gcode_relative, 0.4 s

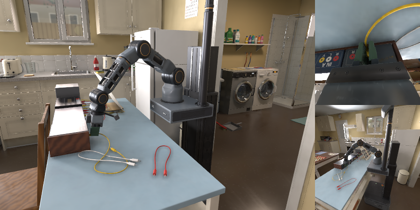R 594 150 50, 19 -1 -98, 3 100 -1, 11. Base. Camera 705 1125 472, -41 -87 -28, -90 43 1

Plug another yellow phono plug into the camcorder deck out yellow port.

G91 G1 X-3.2 Y0.4 Z0.1 A0.0 B0.0 C0.0 S0.0
